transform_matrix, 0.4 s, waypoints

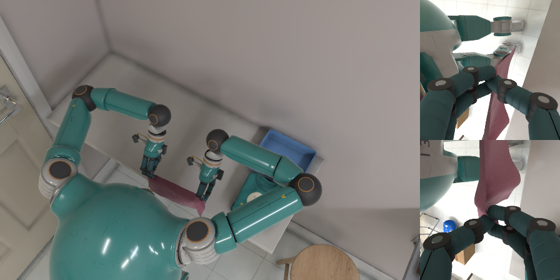R 264 -150 943, -46 3 -89, 89 -5 -46, 0, tips 0 -4 142, 12 6 145, -12 3 143. L 273 50 943, -47 1 -88, 88 -4 -47, 0, tips 0 5 142, 12 -2 144, -12 -4 145. Base. Camera -254 -399 2280, 47 20 -86, 40 -92 1
right matrix: 0.055 0.885 -0.462 0.264 0.998 -0.048 0.027 -0.150 0.001 -0.462 -0.887 0.943; gripper: 0.000; thumb: 0.000 -0.004 0.142; index: 0.012 0.006 0.145; middle: -0.012 0.003 0.143
left matrix: 0.043 0.880 -0.473 0.273 0.999 -0.045 0.006 0.050 -0.015 -0.473 -0.881 0.943; gripper: 0.000; thumb: 0.000 0.005 0.142; index: 0.012 -0.002 0.144; middle: -0.012 -0.004 0.145
base: 0.000 0.000 0.000

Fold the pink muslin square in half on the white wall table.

right matrix: 0.137 0.859 -0.494 0.243 0.991 -0.117 0.070 -0.150 0.003 -0.499 -0.867 0.927; thumb: 0.000 0.019 0.126; index: 0.012 -0.015 0.133; middle: -0.012 -0.014 0.134
left matrix: 0.115 0.863 -0.493 0.269 0.993 -0.109 0.042 0.049 -0.017 -0.494 -0.869 0.927; thumb: 0.000 -0.019 0.126; index: 0.012 0.015 0.134; middle: -0.012 0.018 0.132
